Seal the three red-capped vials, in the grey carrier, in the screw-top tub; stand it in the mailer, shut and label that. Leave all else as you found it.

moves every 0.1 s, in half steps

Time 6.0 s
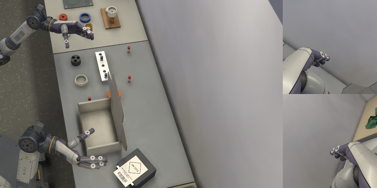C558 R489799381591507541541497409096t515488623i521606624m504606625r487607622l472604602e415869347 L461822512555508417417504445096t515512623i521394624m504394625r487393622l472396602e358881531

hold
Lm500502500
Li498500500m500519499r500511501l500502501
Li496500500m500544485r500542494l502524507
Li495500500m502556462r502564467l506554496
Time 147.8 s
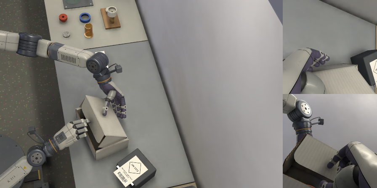C558 R473846423572545554542411518017t515524624i515569625m506544574r490540566l478539560e371864337 L501845436496543410431433471096t516507623i521394624m504394625r487393622l474405606e409823503

R502496501485498533500i500503501 L499504497503502497500l499502501
R500500500487500529500e575428439 L497504497506502496500
R498506499489500524500 L495504496508504495500l499501500
R498512499491500518500 L493506495509504493500
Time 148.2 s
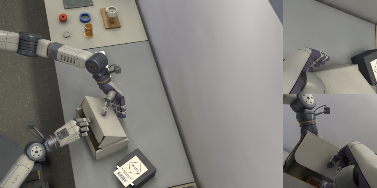C558 R473846422559565548561425527017t515524624i515570626m506544574r490540566l478539560e385850324 L501846436496546411429436470096t517507623i521394624m504394625r487393622l474406606e409823503

R496516499496500511500 L493508495512506492500
R496518499498500506500 L493508495512506492500l499500500
R498518499 L493506495512506492500t497499500
R498516499499500502500i499501500 L491506496514504491500l499500500
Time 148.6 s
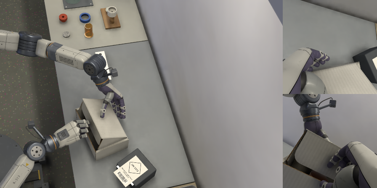C558 R472849422555569547564429528017t515524624i515570626m506544574r490540566l478539560e386848322 L500847435495552415425442469096t517507623i521394624m504394625r487393622l474406606e409823504

R500512500 L491506496514504491500t496500500l500501500
L493508497512504492500
Ri499503500 L493508495511506494500t495500500
L493508495511504494500t494500500
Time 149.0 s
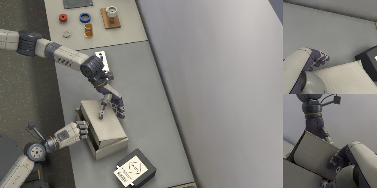C558 R471851422555569547565429528016t515524624i515567625m506544574r490540566l478539560e385849323 L499848435496559419421449467096t519507624i521394624m504394625r487393622l475406606e409823505

Ri499505500 L493506495509504493500t493500500l499501501
Ri499506501 L493508495507502494500
Ri499508501 Lt492501499l499502501
Lt491502498
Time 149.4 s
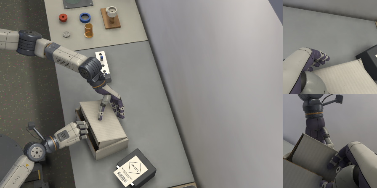C558 R471851422555569547565430528015t515524624i515566624m506544574r490540566l478539560e385849323 L498848435497563422419453466096t519505624i521394624m504394625r487393622l474406606e408823505

Ri499509502
Ri499510502 Lt490501499
L496506499t490500500l500501500
Ri498509501 Lt490499500
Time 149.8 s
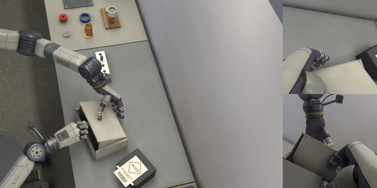C558 R471851422555569547565430528016t515524624i515568625m506544574r490540566l478539560e385849323 L498848435497563422419453466096t518506624i521394624m504394625r487393622l474406606e408823505

Lt490499499
Ri498509501 Lt489500499
R502498501
Lt489501499l500502501
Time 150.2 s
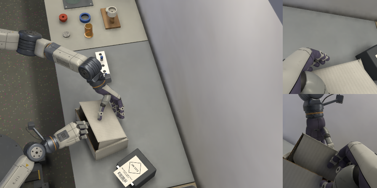C558 R471851422555569547565430528017t515524624i515569626m506544574r490540566l478539560e385849323 L498848435497563422419453466096t517506624i521394624m504394625r487393622l474406606e408823505

Lt489500499
Ri499509500 Lt488500498
Ll500502501
hold
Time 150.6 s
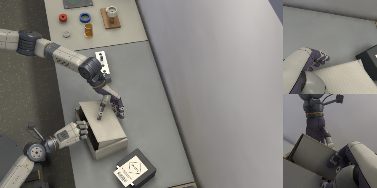C558 R471851422555569547565430528017t515524624i515569625m506544574r490540566l478539560e385849323 L498848435497563422419453466096t515507623i521394624m504394625r487393622l474406606e408823505

hold
hold
Lt492500499
Ri498508501 Lt494500499l501501500
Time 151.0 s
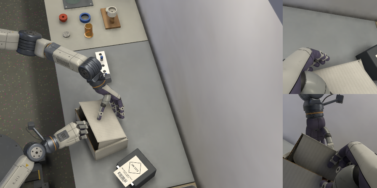C558 R471851422555569547565430528017t515524624i515570625m506544574r490540566l478539560e385849323 L498848435497563422419453465096t515507623i521394624m504394625r487393622l474407607e408823505

Lt497501499
Lt500501499
Lt498500499
Ri499507500 Lt497500500
Ri499506500 Lt498500500l499500500
hold
